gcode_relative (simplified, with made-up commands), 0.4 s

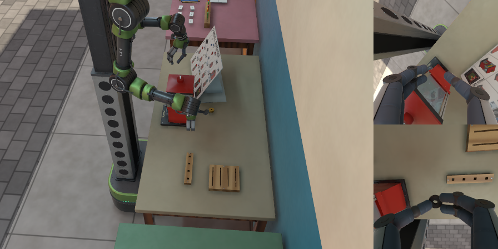R 320 -224 183, -1 5 -100, 6 -100 -5, 12, tips 0 -15 129, 12 15 131, -12 15 131. L 198 181 268, -29 -25 -92, 72 58 -39, 32, tips 0 25 145, 12 -24 146, -12 -24 147. Base. Camera 405 -1455 1538, -6 67 -74, 100 9 0

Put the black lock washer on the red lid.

T1 G91 G1 X-22.9 Y75.9 Z56.7 A0.1 B-0.1 C3.6 S0.0
T2 G91 G1 X0.0 Y0.0 Z0.0 A0.0 B0.0 C0.0 S31.6
